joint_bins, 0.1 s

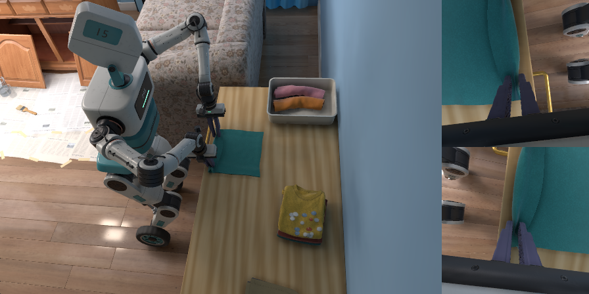R joints 107 37 -125 119 -94 49 -10, 402 -107 21, 10 21 -97, 99 0 11, 12. L joints 109 28 -128 116 -91 45 -6, 404 71 20, 10 -21 -97, -99 0 -10, 15. Torso joints 306. Base. Camera 760 -1084 1493, -17 58 -79, 98 14 -11

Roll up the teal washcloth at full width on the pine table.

128 128 128 128 128 128 128 23 128 128 128 128 128 128 128 23 128 128 128 128
